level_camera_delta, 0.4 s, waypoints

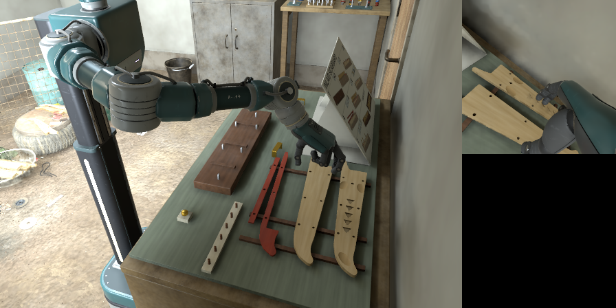R 194 567 721, 0 100 1, 95 1 -32, 76, tips 15 1 124, 24 92 126, 7 92 125, -10 40 66, -22 39 60. Base. Camera 700, -3 59 81, 100 4 0

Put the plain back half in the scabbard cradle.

R500552485500501500501t500500500i500500500m500500500r500500500l500500500 B499500500
